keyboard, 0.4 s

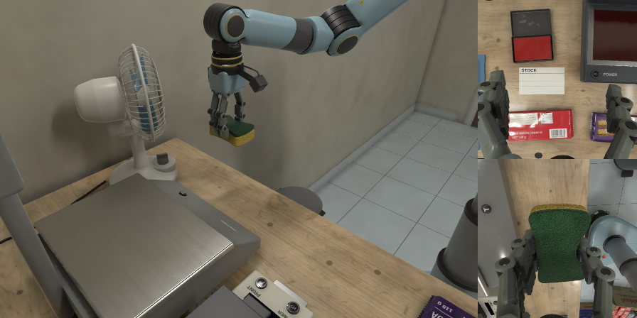R -28 349 677, 0 100 1, 70 -1 71, 44. L 422 337 46, -35 87 -36, -71 0 70, 104. Camera 536, -1 54 84, 100 2 0

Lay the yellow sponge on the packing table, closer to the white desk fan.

R> f15 x2 L> r1
